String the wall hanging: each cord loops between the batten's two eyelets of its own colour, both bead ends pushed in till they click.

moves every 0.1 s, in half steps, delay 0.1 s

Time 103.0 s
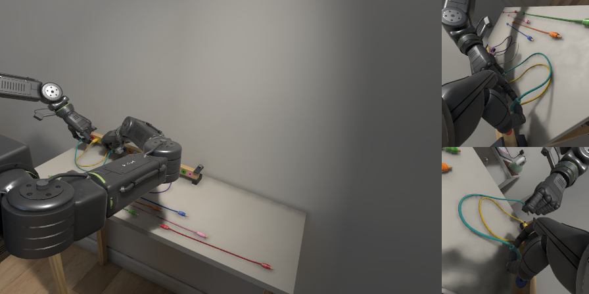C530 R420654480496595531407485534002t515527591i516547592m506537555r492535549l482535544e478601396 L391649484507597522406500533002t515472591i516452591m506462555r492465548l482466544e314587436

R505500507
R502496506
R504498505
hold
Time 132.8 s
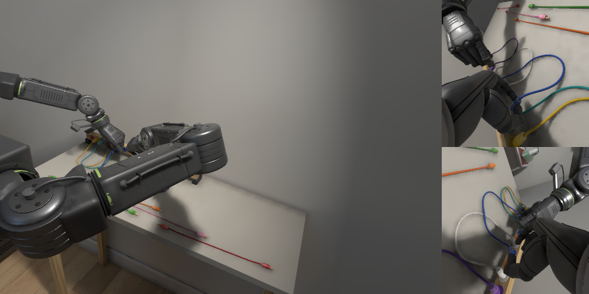C530 R451644462515587547407497537011t514523590i514556592m506537562r492534556l482532549e502577378 L425653476502597525408492538002t514473591i515453592m505463555r492464549l482465545e339587443

Re514496480 Lt501494498i501506497m500500499
R502496487500500500500 Lt501495498i501505497r500500498
Lt501497499i501504498r500500499
Lt500497499
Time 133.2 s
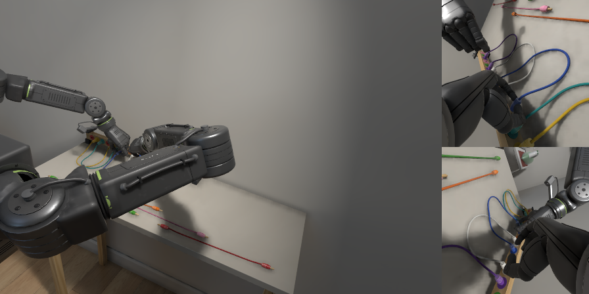C530 R454643458515587546407497537010t514523590i514556592m506537562r492534556l482532549e505575373 L428654477500596527409489539002t515473591i515453591m505463554r492464548l482465544e344588443

Lm500500501r500500501
Ll500500501
L500498500501502497500
L501496502
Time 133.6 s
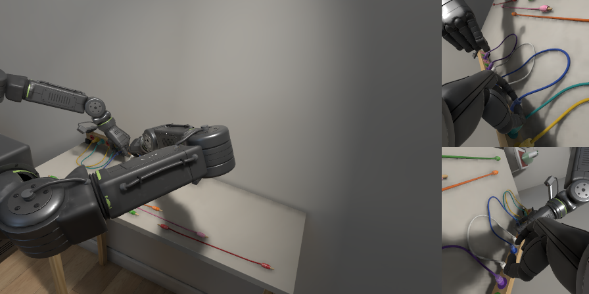C530 R454643457515587546407497537010t514523590i514556592m506537562r492534556l482532550e505575373 L428654477500596527409489539002t515473591i516453592m505463555r492464549l482465544e344588443

L502496506
L502498506
L504498505
L504498505
